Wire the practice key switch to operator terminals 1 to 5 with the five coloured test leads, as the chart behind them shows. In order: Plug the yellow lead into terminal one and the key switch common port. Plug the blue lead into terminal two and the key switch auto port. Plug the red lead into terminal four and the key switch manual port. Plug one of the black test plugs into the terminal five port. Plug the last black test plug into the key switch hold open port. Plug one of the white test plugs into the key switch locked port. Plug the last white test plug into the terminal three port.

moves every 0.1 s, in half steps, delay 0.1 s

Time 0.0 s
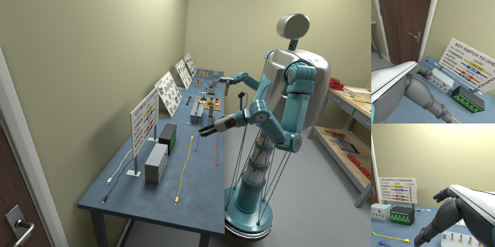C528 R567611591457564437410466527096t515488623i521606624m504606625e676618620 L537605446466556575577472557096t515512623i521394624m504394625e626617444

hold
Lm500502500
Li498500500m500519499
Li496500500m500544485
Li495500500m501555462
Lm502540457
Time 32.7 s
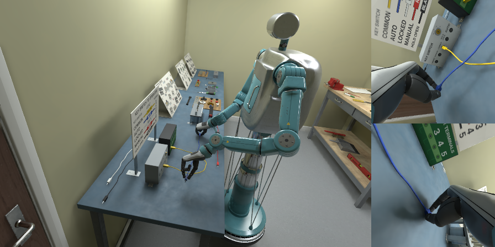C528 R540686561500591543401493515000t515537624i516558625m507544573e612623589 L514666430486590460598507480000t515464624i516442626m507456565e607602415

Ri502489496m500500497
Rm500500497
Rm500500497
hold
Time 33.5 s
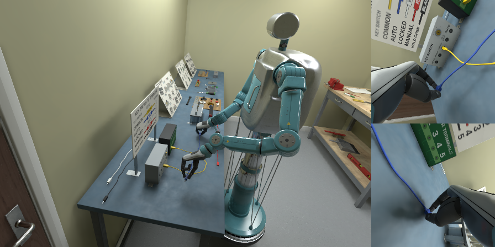C528 R540683561499591542401493513000t515537624i516558625m507544566e613623590 L514666431485590460598507479000t514464625i516442626m507456565e607601415

R509414479500470500500e501498538 L519468538500528500500
R509424475500464500500t502511496m500501498e495494537 L525474545500534500500
R509440470502462499500e492494532 L526480552502538499500
R508454468502462499500 L526484552502540499500t501494498
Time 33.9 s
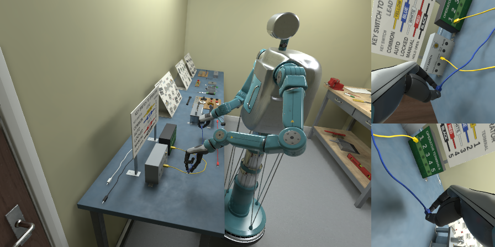C528 R541667557491591541400493494000t515537624i516558625m507544563e614623598 L518660438478590463592507462000t514464625i516442626m507456565e609596409

R510466469500462500500 L527488553500538500500t501492497i501508497
R510474469500462500500 L527490553501538502500t502491497i502509497m500499499
R509480470500460500500 L527494553502540499500t501492498i501507498m500499498
R509486470500460500500 L526496552502540499500t501493498m500500499
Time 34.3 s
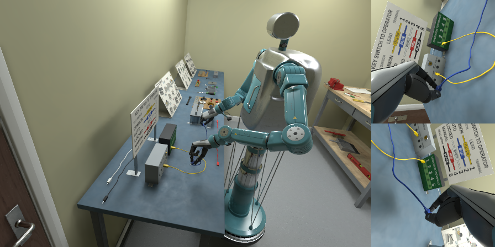C528 R543659550480590538406493467000t516537624i516558625m507545562e612622603 L523657450468590471578507438000t514464624i516443625m507456565e609590405

R510490472500462500500 L525496550500536500500
R510492472499464498500 L524496548500534500500t501494498i501506498
R506494478499468498500 L522498543500532500500m500500501
R505496481500474500500 L518500536502528499500
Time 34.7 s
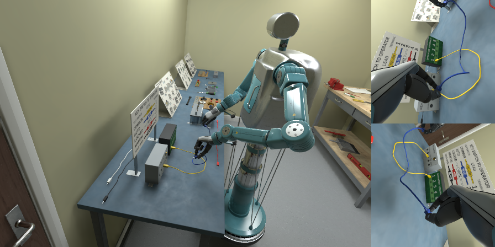C528 R544656544470590531418493443000t516537624i516558625m507545562e610620608 L528656460462590480559507419000t514464624i516442626m507456564e607585403

R505500484500480500500 L515500526502520499500
R502500487498484501500 L511500519502514499500
R503500494497490499500 L507500512500510500500
hold
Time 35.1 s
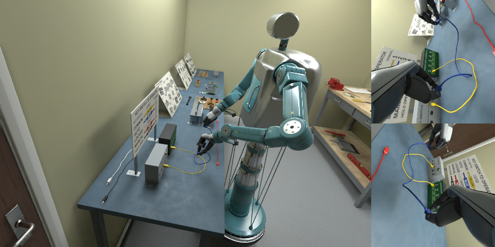C528 R545656540466590526429493430000t516537624i516558625m507545562e609618611 L531656467459590487545507411000t514464624i516442625m507455565e604583403

L501500502
hold
hold
hold
B503503500
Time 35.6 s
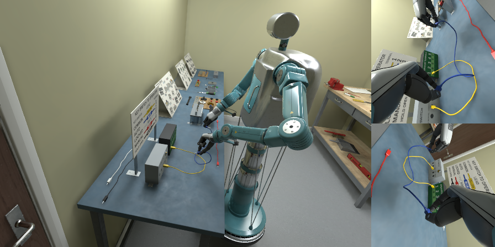C528 R545656540466591525430493429000t516537624i516558625m507545562e609618612 L531656468459590487543507410000t514464624i516442625m507455565e604583403

B511512500
B521524500
R494502494502500499500 B529533501
B534538501
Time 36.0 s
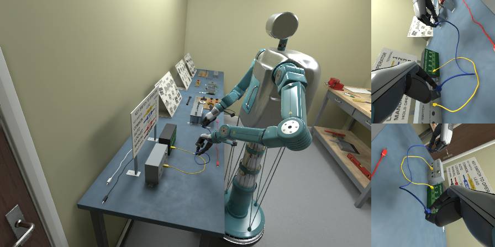C528 R541656536465591524430492429000t516537624i516558625m507545562e604618607 L527655464459590487543507410000t514464624i516442625m507455565e599583398

B533537500
R501500502 B528531500
B519521500
B508509500
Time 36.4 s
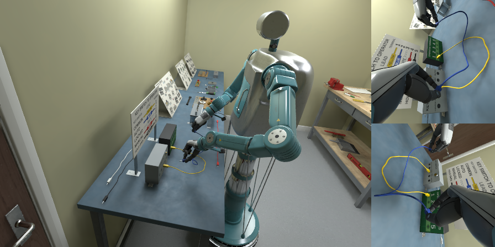C528 R524656521466591525430493429000t516537624i516558625m507545562e588618593 L510656449459590488544507410000t514464624i516442625m507455565e583583384

hold
hold
hold
hold
